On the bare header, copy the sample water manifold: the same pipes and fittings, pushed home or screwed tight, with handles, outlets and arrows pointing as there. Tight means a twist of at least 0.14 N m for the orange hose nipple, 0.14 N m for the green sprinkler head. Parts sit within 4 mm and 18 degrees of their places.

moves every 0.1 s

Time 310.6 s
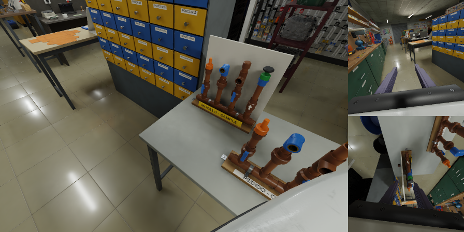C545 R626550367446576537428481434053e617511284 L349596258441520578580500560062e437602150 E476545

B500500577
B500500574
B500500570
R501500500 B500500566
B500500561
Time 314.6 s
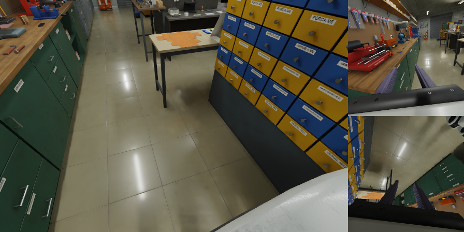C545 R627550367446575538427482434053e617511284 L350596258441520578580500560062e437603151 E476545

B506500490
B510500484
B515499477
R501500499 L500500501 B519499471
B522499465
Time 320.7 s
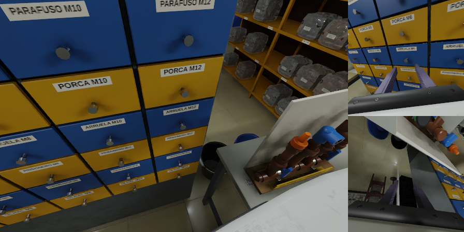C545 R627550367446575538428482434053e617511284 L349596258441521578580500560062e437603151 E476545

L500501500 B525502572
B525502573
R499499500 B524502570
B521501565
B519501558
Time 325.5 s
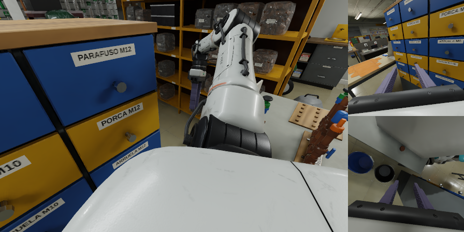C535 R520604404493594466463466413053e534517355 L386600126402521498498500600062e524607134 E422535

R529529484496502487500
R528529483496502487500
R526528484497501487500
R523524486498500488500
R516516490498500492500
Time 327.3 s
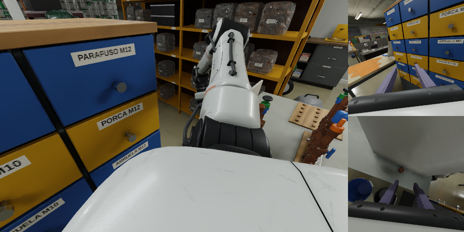C535 R539623393520589460451474417053e530521358 L386600126402521498498500600062e524607134 E422535

R515515491499501492500
R518520488500501490500
R519523487501500489500
R519522488502500489500
R517523489503502490500
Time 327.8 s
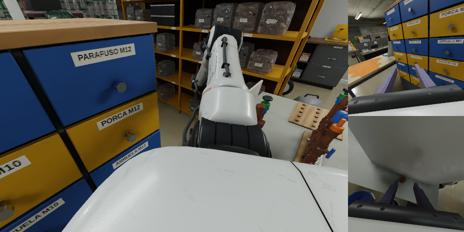C535 R549633387536585461446484417053e528524359 L386600126402521498498500600062e524607134 E422535

R515524490504503491500
R513525491505504492500
R510525492505505494500
R507519495504504497500
R504511498503502498500
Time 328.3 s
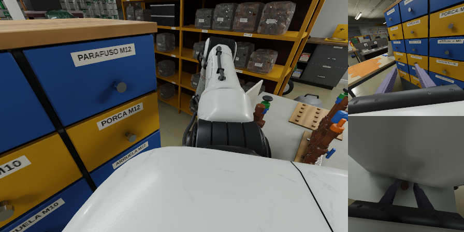C535 R556646382543583464439498421053e527531361 L386600126402521498498500600062e524607133 E422535

R502505499502501499500
hold
R500501500
hold
hold
hold
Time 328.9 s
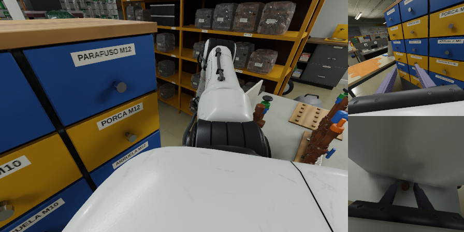C535 R556648382544583465438500422053e526531361 L386600126402521498498500600062e524607134 E422535

R501505498
R503511497
R504517497
R502520499
R501517499
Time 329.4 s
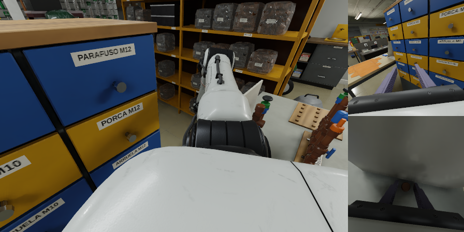C535 R557656381544583465438500422053e527537362 L386600126402521498498500600062e524607133 E422535

R500511500
R500505500
R500502500
hold
R500500500500500500460
R500499500500500500460
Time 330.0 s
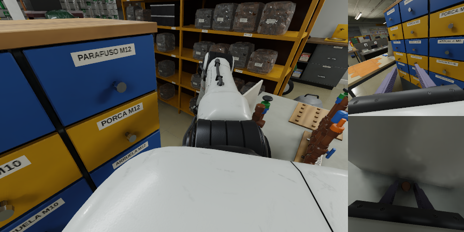C535 R557658381544583465438500422053e527540362 L386600126402521498498500600062e524607134 E422535

R500499500500500500460
R500500500
R500500500500500500460
R500500500500500500468
hold
R499496501
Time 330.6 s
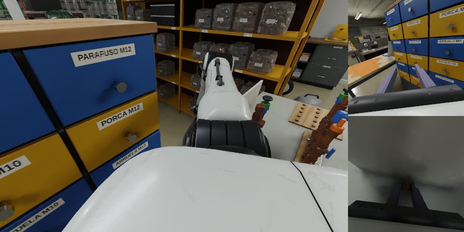C535 R557658381544583465438500422032e527540362 L386600126402521498498500600062e524607134 E422535

R499492502
R498487502
R498485501
R498487502
R499492501
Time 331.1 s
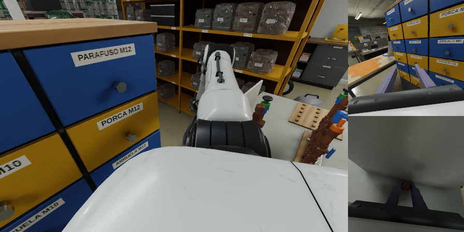C535 R556651382544583465438500422032e527534362 L386600126402521498498500600062e524607134 E422535

R499496500
hold
hold
hold
R502494505500498500500
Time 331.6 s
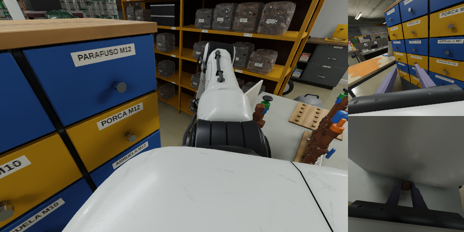C535 R556650382544583465438500421032e527534361 L386600126402521498498500600062e524607134 E422535

R504486510500494499500
R507476517500490499500
R510468522499487498500e501482496
R512464525498485498500
R512464525499485498500
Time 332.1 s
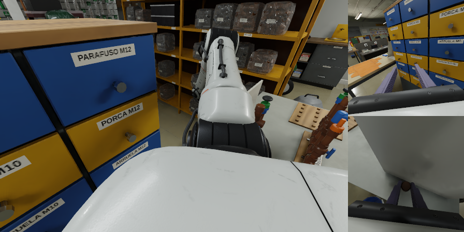C535 R561634394553581475458500409032e526525360 L386600126402521498498500600062e524607134 E422535

R512465525500485498500
R513465526499485498500
R514465526499485498500
R514465526500484498500
R515465525500484498500
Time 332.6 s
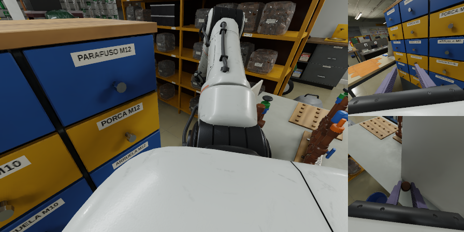C535 R567617407560579490484500401032e525514356 L386600126402521498498500600062e524607133 E422535

R516466525500485499500
R517467525501485499500
R518466524501484499500
R517465523500484500500
R517465522500485500500e517487487
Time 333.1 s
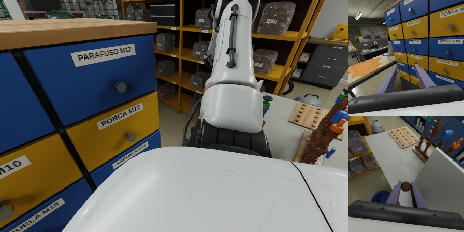C535 R578595422561579510517500401032e529505351 L386600126402521498498500600062e524607134 E422535

R517465520500485501500e519487486
R517464519500484501500e518488485
R516463518500484501500
R516463517500484501500
R516463516499485502500
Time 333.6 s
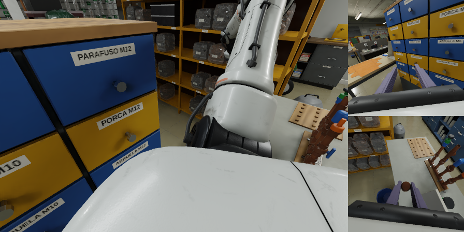C535 R587575432553580527546500411032e540499343 L386600126402521498498500600062e524607133 E422535

R516463515499485502500
R514465514499485502500
R512469512499487501500
R509478508499491501500
R505487505500495500500
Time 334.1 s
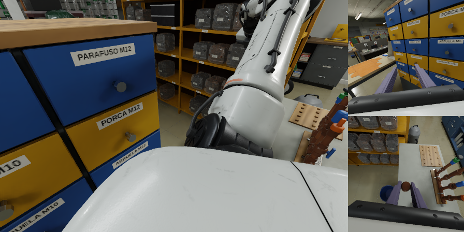C535 R593559438543583536564500423032e549502340 L386599126402521498498500600062e524607133 E422535

R502494502500497500500
R501498501500499500500
hold
hold
B499500499
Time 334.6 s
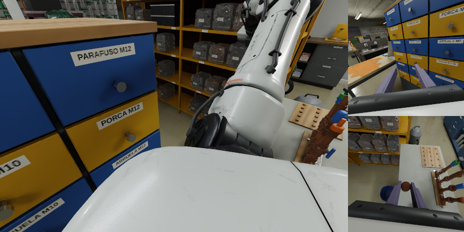C535 R594558438542583537566500424032e550502340 L386599126402521498498500600062e524607133 E422535

B495500490
B489500475
R503500499 L501499501 B482501459
L501499501 B475501446
R503500499 B471501438
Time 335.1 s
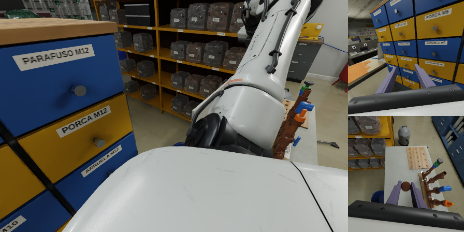C535 R594557438542583537565500424032e546502341 L386600126402521498498500600062e525607134 E422535

L500500500 B471502436
B472502439
L499501500 B476501448
L500500500 B482501460
R498500500 L500500500 B489501475
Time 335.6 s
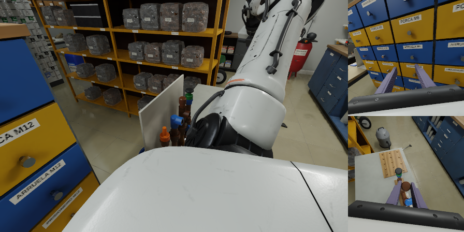C535 R594558438542583537566501425032e548503340 L386599126402520498498500600062e523607134 E422535

R496499500
R496499501 L500501499
hold
hold
hold
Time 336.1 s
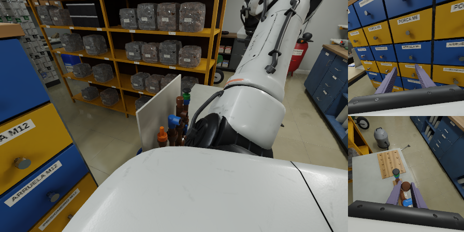C535 R593558438542583537565500424032e550502340 L386599126402521498498500600062e524607134 E422535

hold
hold
R499506501500499500500
R497514502500497500500
R494525504500493500500
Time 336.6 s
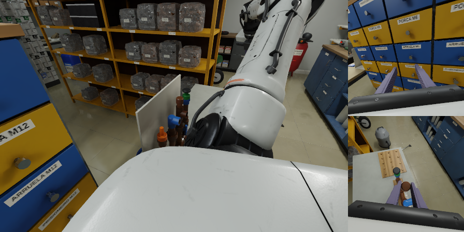C535 R593561439542583538567500426032e550503339 L386600126402521498498500600062e524607134 E422535

R493531506500490500500
R494528505500492500500
R495522503500494500500
R497515501
R499510500
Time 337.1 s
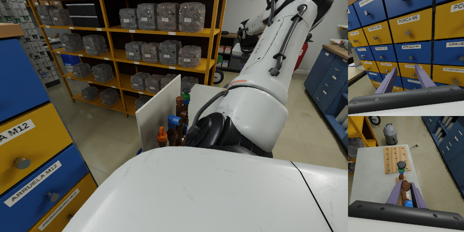C535 R590575441536583543576500435032e554505339 L386600126402521498498500600062e524607134 E422535

R500505500
hold
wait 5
R499500501
hold
hold
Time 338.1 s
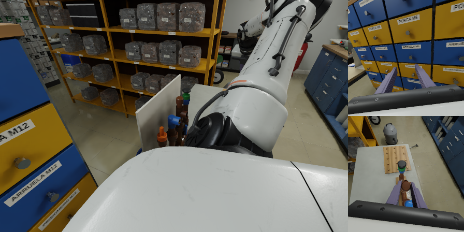C535 R590576441536583543576500435032e554505339 L386600126402521498498500600062e524607134 E422535

hold
R504501505
R507502510
R507507510
R505511507500500500500
